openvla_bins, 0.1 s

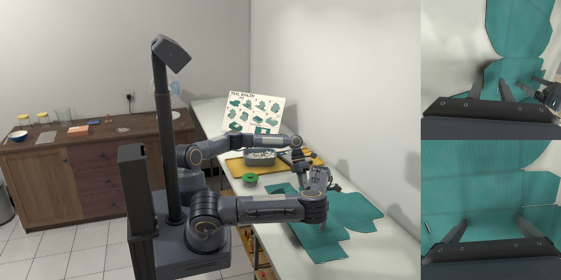R 454 341 1393, 5 90 43, 22 41 -89, 110. L 462 230 1579, 15 98 -15, 15 -17 -97, 36. Base. Camera 935, -4 -90 -43

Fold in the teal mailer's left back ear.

128 128 128 128 128 128 255 129 123 121 128 128 128 83 128 128 128
